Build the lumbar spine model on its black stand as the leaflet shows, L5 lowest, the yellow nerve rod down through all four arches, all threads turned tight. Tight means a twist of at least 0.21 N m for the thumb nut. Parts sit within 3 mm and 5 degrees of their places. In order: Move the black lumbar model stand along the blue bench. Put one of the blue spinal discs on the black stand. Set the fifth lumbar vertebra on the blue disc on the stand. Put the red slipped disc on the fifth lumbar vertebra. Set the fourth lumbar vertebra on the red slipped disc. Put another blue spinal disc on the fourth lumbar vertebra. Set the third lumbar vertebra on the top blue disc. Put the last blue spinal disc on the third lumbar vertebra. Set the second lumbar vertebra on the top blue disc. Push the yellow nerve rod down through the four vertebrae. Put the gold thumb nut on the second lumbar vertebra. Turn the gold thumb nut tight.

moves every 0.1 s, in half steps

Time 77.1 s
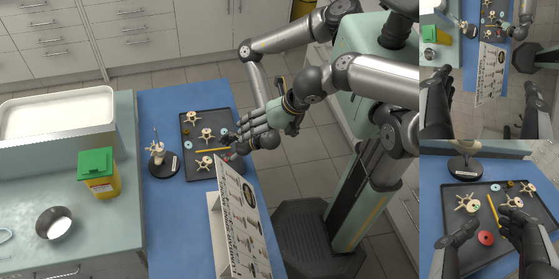C552 R499792468428563529514471595033t500474645i523524647m500525646r477525647e529714524 L529681398472593523596526514126t500576645i523426647m500426647r477426647e612598334

R436420494500484500500t500501500m500500501
R432420493500484500500t500501500i500499500m500498500r500499500
R434420494500484500500m500499500
R458446495500488500500m500498500
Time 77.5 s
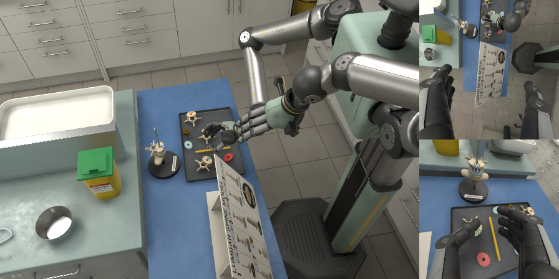C552 R485774466425563521502471596031t500475645i523523646m500524647r477523647e531711535 L529681398472593523596526514126t500576645i523426647m500426647r477426647e612598334

R482476499500494502500t500501500m500499500
hold
hold
R504498501500494500500t500498500i500502500m500502500r500502500
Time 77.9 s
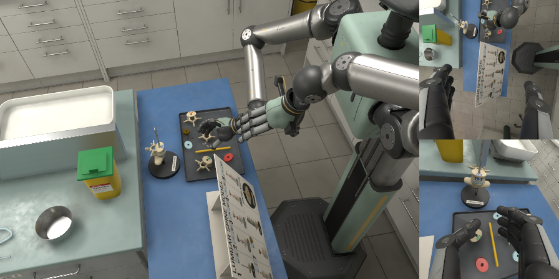C552 R482771466424563519500471596029t500476645i523522646m500523647r477523647e532711537 L529681398472593523596526514126t500576645i523426647m500426647r477426647e612598334

R506498503500486500500t500494500i500506500m500505500r500505500
R508498503500478500500t500491500i500509500m500509500r500509500
R510498504500470500500t500492500i500508500
R512500504498464500500r500505500
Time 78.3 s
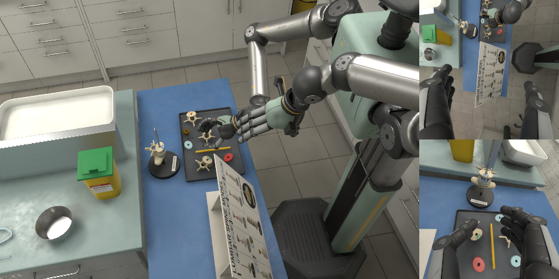C552 R483771466423563507485470594044t500469645i523530647m500530647r477530647e538713544 L529681398472593523596526514126t500576645i523426647m500426647r477426647e612598334

R510498504498460502500e598544574
R509498506500460502500e588522569
R508496503500460502500e571500562
R510498504498460502500e548480554
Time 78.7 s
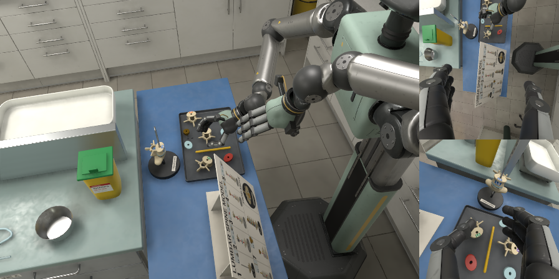C552 R484771466423562485458470586048t500466645i523532647m500532647r477532647e556718559 L529681398472593523596526514126t500576645i523426647m500426647r477426647e612598334

R510500504498460502500e529464549
R508500503498460500500
R508498503498460500500
R507498505498462500500
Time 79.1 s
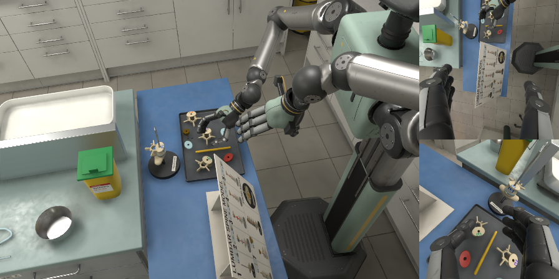C552 R486770466430561462435470570048t500466645i523532647m500532647r477532647e561710568 L529681398472593523596526514126t500576645i523426647m500426647r477426647e612598334

R507498505498460500500
R508496503498460500500
R506496503500460500500
R506498503500460500500
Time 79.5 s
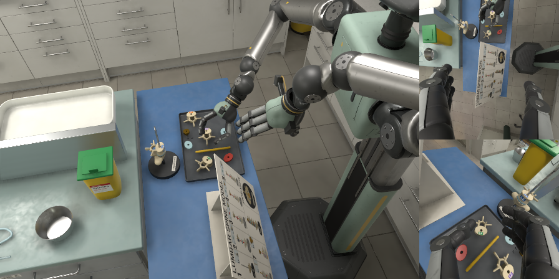C552 R487770467445561443418470548048t500466645i523532647m500532647r477532647e562703572 L529681399472593523596526514126t500576645i523426647m500426647r477426647e612598334

R506496503498462500500
R506496503498462500500
R506496503500460500500
R506496501500460500500
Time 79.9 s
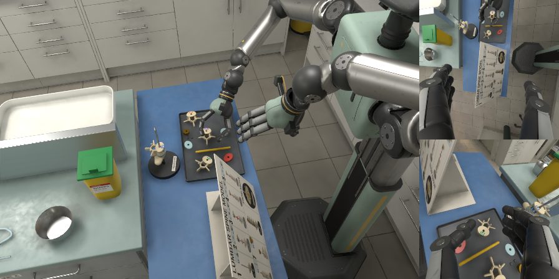C552 R489770467463560429407469522048t500466645i523532647m500532647r477532647e561700573 L529681399472593523596526514126t500576645i523426647m500426647r477426647e612598334

R504496501498462500500
R504498501498460500500e466492483
R506498503500460500500
R508502501500462500500
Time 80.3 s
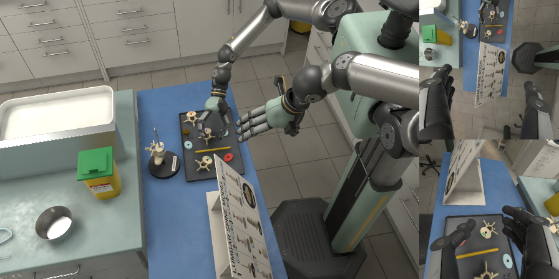C552 R490770468485560421405469494048t500466645i523532647m500532647r477532647e555698570 L529681399472593523596526514126t500576645i523426647m500426647r477426647e612598334

R512510502500460498500
R520522503500460498500
R526532504500462500500
R530542503500460500500
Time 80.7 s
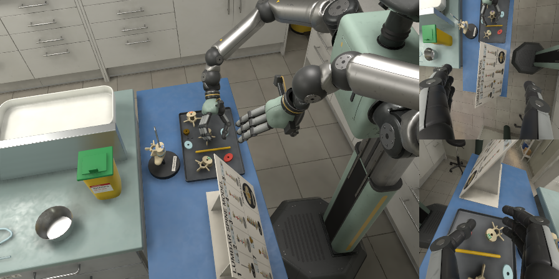C552 R494774468509559420411470467048t500466645i523532647m500532647r477532647e547699564 L529681398472593523596526514126t500576645i523426647m500426647r477426647e612598334

R532546503500460500500
R532548503500460500500
R532546505500462500500
R530550503500462498500
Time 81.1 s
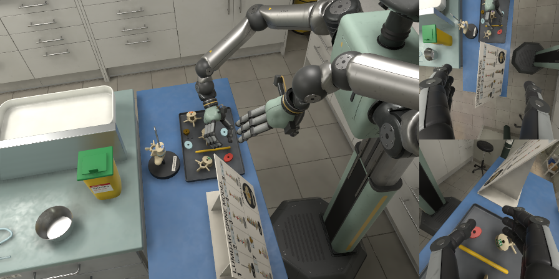C552 R501785469532559426424469443048t500466645i523532647m500532647r477532647e536700552 L529681398472593523596526514126t500576645i523426647m500426647r477426647e612598334

R528552502500462498500
R520552501500464500500e445502402
R514552502500468500500
R508542501502476500500
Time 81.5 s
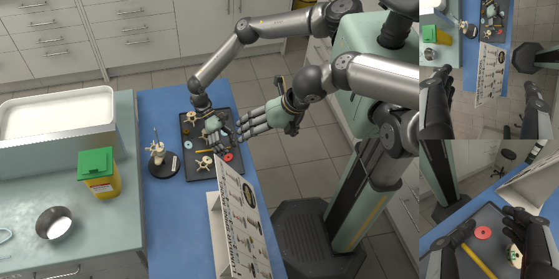C552 R505797470551558436441469425048t500466645i523532647m500532647r477532647e525702533 L529681398472593523596526514126t500576645i523426647m500426647r477426647e612598334

R506528499502484502500
R504512501
R504502503500498500500
hold
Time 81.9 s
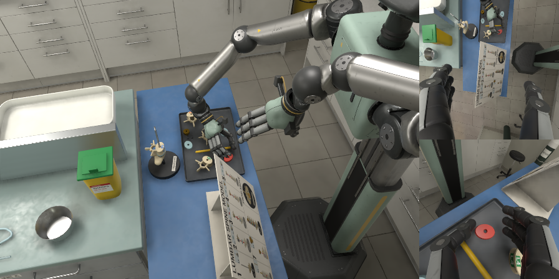C552 R506801470555558440447469421048t500466645i523532647m500532647r477532647e523703525 L529681398472593523596526514126t500576645i523426647m500426647r477426647e612598334

hold
R502504498
R502512498
R502522500500498500500
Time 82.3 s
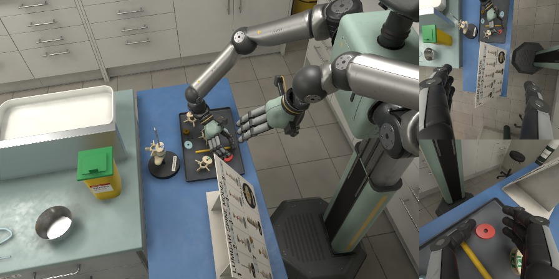C552 R506802470555558440447469421048t500466645i523532647m500532647r477532647e523704523 L529681398472593523596526514126t500576645i523426647m500426647r477426647e612598334

R502528500
R502528500
R502524500
R502516500
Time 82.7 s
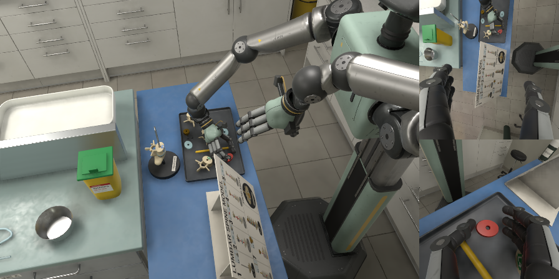C552 R505808470556558441447469421048t500466645i523532647m500532647r477532647e524709516 L529681398472593523596526514126t500576645i523426647m500426647r477426647e612598334

R504508501
Rt500501501i500498500m500498500r500498500
Rt500504501i500495500m500494500r500495500
hold
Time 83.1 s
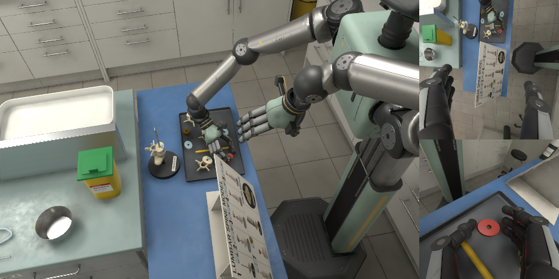C552 R506809471556558441447470420044t500468645i523531647m500530647r477531647e524709515 L529681398472593523596526514126t500576645i523426647m500426647r477426647e612598334

Rt500504500i500495500m500494500r500495500
Rt500505500i500495500m500495500r500495500
Rt500499500i500495500r500499500
Rt500501500i500501500m500500499
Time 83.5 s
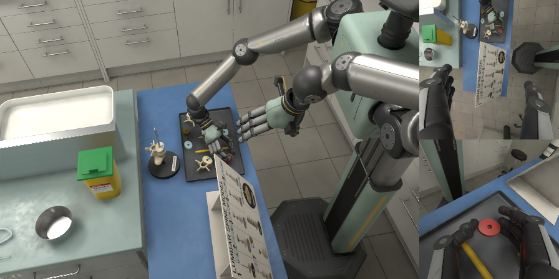C552 R505809470556558441447470420034t500472645i523525647m500524647r477528647e524709515 L529681398472593523596526514126t500576645i523426647m500426647r477426647e612598334

Ri500502500
R504504499500500502500t500502500i500501500m500500499r500497499
Rm500499500
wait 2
R504500499
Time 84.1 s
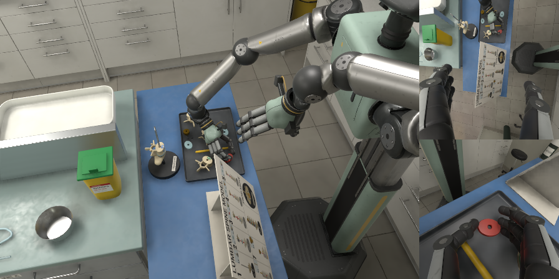C552 R506809470556558441447470420034t500472644i523525647m500523646r477528647e524709515 L529681398472593523596526514126t500576645i523426647m500426647r477426647e612598334

R504492501
R502476500
R502458500
R500442500500508500500
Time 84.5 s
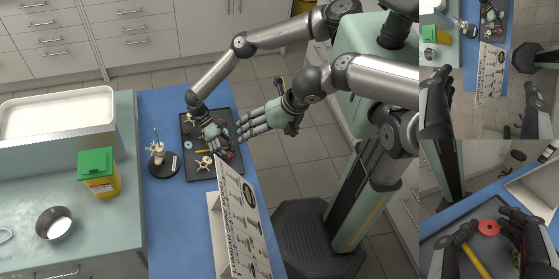C552 R505803470555558441447470421034t500472645i523525647m500523646r477528647e523706520 L529681398472593523596526514126t500576645i523426647m500426647r477426647e612598334

R494434499500514500500
R486434500500524500500
R478438499498532500500
R474438500498536500500
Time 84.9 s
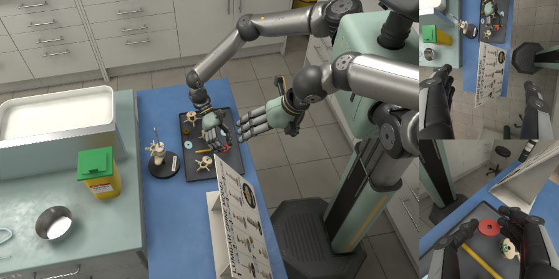C552 R501789470543558431433470433034t500472645i523525647m500523646r477528647e528701539 L529681398472593523596526514126t500576645i523426647m500426647r477426647e612598334

R472438496500536500500
R470438495500538500500
R472438496498538500500e547492564
R472438496498538500500
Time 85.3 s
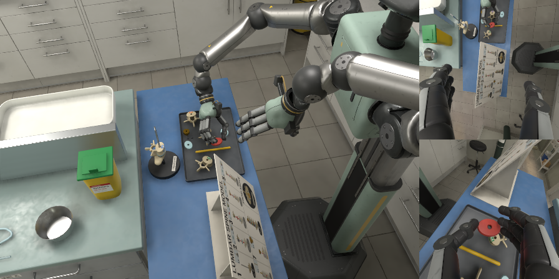C552 R494776469522559422417470454034t500472645i523525647m500523646r477528647e538699555 L529681398472593523596526514126t500576645i523426647m500426647r477426647e612598334

R472438496498538500500
R472438496500538502500
R470438495500538502500
R470438495498538500500
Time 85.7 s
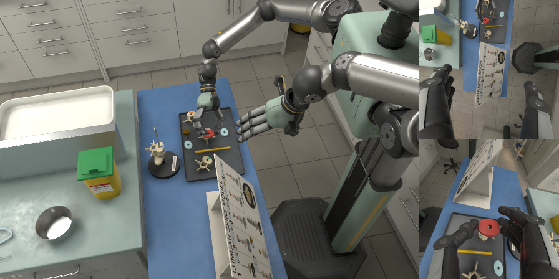C552 R486763468499559419407470479034t500472645i523525647m500523646r477528647e548697566 L529681399472593523596526514126t500576645i523426647m500426647r477426647e612598334

R472440496498538500500
R472442496500538500500
R473446494500538500500
R471454493500538502500
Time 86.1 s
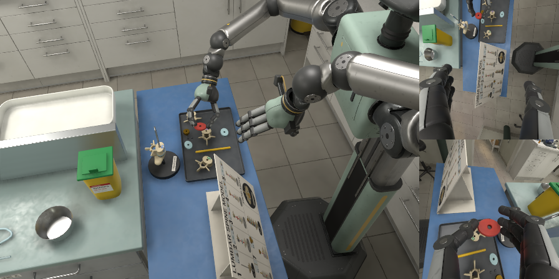C552 R479750467476558423405470507034t500472645i523525647m500523646r477528647e554695571 L529681399472593523596526514126t500576645i523426647m500426647r477426647e612598334

R470466495500538502500e507492507
R473478494500536500500
R471484493500538500500
R473488494500538502500
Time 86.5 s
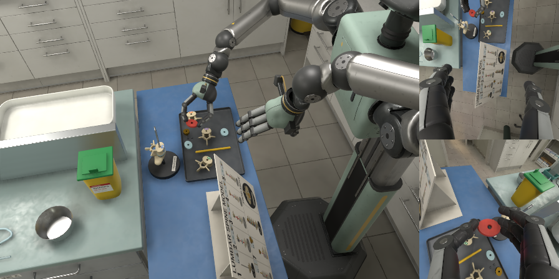C552 R472746467455559432411470533034t500472645i523525647m500523646r477528647e554695571 L529681398472593523596526514126t500576645i523426647m500426647r477426647e612598334

R473488494500538502500
R471486493500538500500
R471488493500538500500
R471488491502536502500
